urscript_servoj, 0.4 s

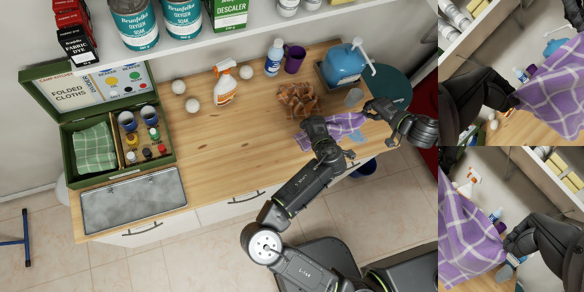R joints 105 41 -84 112 52 -72 66, 577 -81 1183, 39 8 -92, 90 19 40, 0, tips 13 30 104, 17 38 104, 5 39 105, -10 39 102, -23 40 92. L joints 113 47 -94 113 57 -63 65, 579 115 1183, 39 -8 -92, -89 20 -40, 0, tips 13 -28 104, 18 -40 105, 2 -39 106, -11 -38 102, -23 -40 92. Torso joints 720. Base. Camera 270 540 2077, 35 -12 -93, -30 -95 1
servoj([1.8266, 0.7151, -1.4609, 1.9601, 0.9092, -1.2499, 1.1514]) # right
rq_move(255) # right
set_thumb([0.013, 0.030, 0.104]) # right
set_index([0.017, 0.038, 0.104]) # right
set_middle([0.005, 0.039, 0.105]) # right
set_ring([-0.010, 0.039, 0.102]) # right
set_little([-0.023, 0.040, 0.092]) # right
servoj([1.9757, 0.8214, -1.6418, 1.9753, 0.9934, -1.0921, 1.1315]) # left
rq_move(255) # left
set_thumb([0.013, -0.028, 0.104]) # left
set_index([0.018, -0.040, 0.105]) # left
set_middle([0.002, -0.039, 0.106]) # left
set_ring([-0.011, -0.038, 0.102]) # left
set_little([-0.023, -0.040, 0.092]) # left
set_torso([0.720])
set_base([0.000, 0.000, 0.0000])

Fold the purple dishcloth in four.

servoj([1.8462, 0.7146, -1.4705, 1.9586, 0.9226, -1.2480, 1.1537]) # right
set_thumb([0.016, 0.054, 0.093]) # right
set_index([0.016, 0.025, 0.097]) # right
set_middle([0.004, 0.030, 0.100]) # right
servoj([1.9821, 0.8240, -1.6375, 1.9776, 0.9984, -1.0978, 1.1329]) # left
set_thumb([0.016, -0.054, 0.092]) # left
set_index([0.015, -0.024, 0.096]) # left
set_middle([0.004, -0.031, 0.101]) # left
set_little([-0.024, -0.040, 0.092]) # left
